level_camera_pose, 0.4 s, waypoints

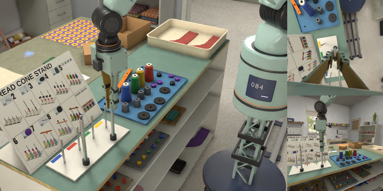R -119 743 1093, 0 100 0, 65 0 -76, 12. Base. Camera 931, 0 54 84, 100 -1 0
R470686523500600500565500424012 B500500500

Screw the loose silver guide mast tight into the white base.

R470686523500600500504500400000
